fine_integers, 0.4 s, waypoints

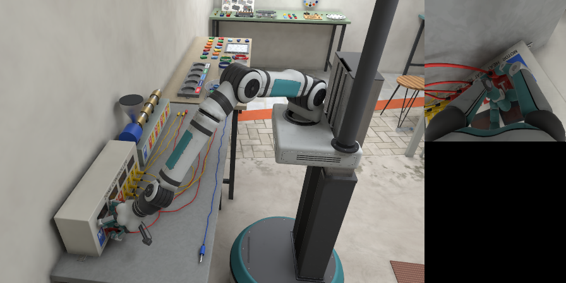R 694 436 49, 70 -2 -71, 71 -1 70, 38, tips 0 28 100, 14 -8 144, 16 22 107, -17 21 107, -12 -7 144. Base. Camera 290 1096 872, 9 -82 -56, -99 -11 0
69368,43614,4925,17770,17461,7094,3818,0,2794,9970,1356,-771,14423,1567,2157,10745,-1667,2083,10740,-1158,-726,14398,0,0,0

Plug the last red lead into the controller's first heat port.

69996,43606,5019,17769,17276,7157,3846,0,2782,10016,77,-339,13692,1605,2143,10784,-1628,2154,10786,112,-265,13624,12,1,-3
